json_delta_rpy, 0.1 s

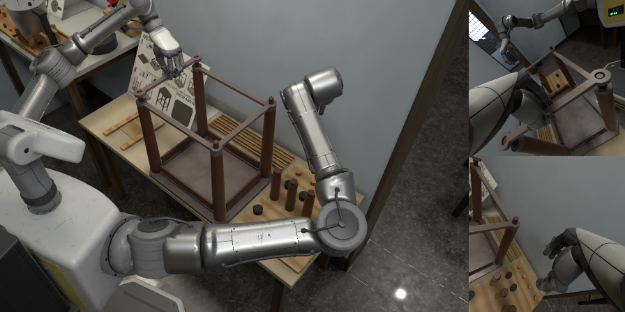R 665 -400 420, 0 0 -100, 98 20 0, 52, tips 13 16 134, 25 85 135, 7 85 135, -11 85 132. L 697 106 400, -4 -6 -100, 31 95 -7, 13, tips 16 -33 134, 24 -62 136, 6 -62 135, -11 -61 132. Base. Camera -223 -573 1218, 61 29 -74, 43 -90 0

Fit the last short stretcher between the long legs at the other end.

{"left": {"position": {"x": 0.0, "y": 0.0, "z": -5.4}, "rotation": {"roll": 0.5, "pitch": 0.2, "yaw": -0.1}, "grip": 0.00, "thumb": {"thumb_x": 0.0, "thumb_y": -1.0, "thumb_z": -1.0}}}
